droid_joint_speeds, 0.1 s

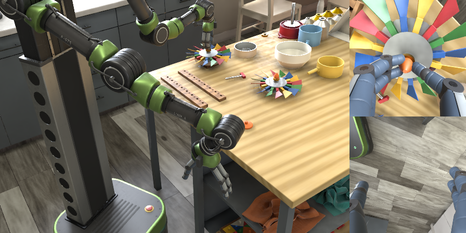R joints -4 55 20 3 -115 5, 658 -174 931, 0 0 -100, 100 0 0, 126, tips 0 -75 146, 12 74 147, -12 74 147. L joints 79 19 80 -12 -64 -159, 169 763 906, 0 -7 -100, -14 99 -7, 10, tips 0 13 143, 12 -13 145, -12 -14 145. Torso joints 722. Base. Camera 1101 -972 1810, -46 68 -56, 85 53 -6

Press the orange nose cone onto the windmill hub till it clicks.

[0.00, 0.00, 0.00, 0.00, 0.00, 0.00, 0.00, 0.000, 0.000, 0.000, 0.000, 0.000, 0.000, 0.000, 0.000, 0.000, 0.00, 0.00, 0.00, 0.00, 0.00, 0.00, 1.00, 0.000, 0.000, 0.000, 0.000, 0.000, 0.000, 0.000, 0.000, 0.000, 0.000, 0.000, 0.000, 0.00]
